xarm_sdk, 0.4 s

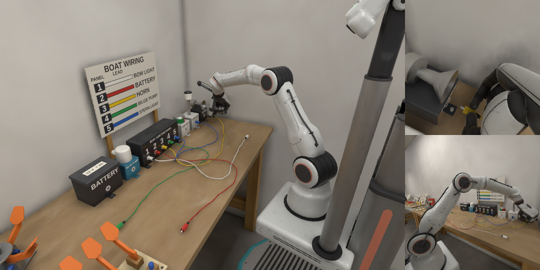R 763 -295 853, 24 18 -96, 20 -97 -13, 0, tips 24 51 155, 26 79 157, 9 64 90, -15 61 80, -31 59 72. Base. Camera -109 814 1459, 58 -67 -46, -77 -64 -3
arm.set_servo_cartesian([762.6, -294.7, 852.6, -172.1, -15.3, 9.7])
arm.set_gripper_position(0)
arm.move_thumb(24.4, 50.8, 154.8)
arm.move_index(26.4, 78.6, 156.7)
arm.move_middle(9.2, 63.9, 89.8)
arm.move_ring(-14.8, 60.9, 79.7)
arm.move_little(-31.0, 59.4, 72.4)
base.move(0.0, 0.0, 0.0)

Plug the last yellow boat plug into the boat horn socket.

arm.set_servo_cartesian([788.8, -289.6, 851.4, -172.0, -14.5, 10.3])
arm.set_gripper_position(1)
arm.move_thumb(26.4, 65.8, 147.9)
arm.move_index(28.5, 65.4, 149.9)
arm.move_middle(9.2, 63.9, 88.8)
arm.move_ring(-14.5, 61.6, 79.3)
arm.move_little(-31.0, 59.4, 71.5)
base.move(0.3, 0.0, 0.0)
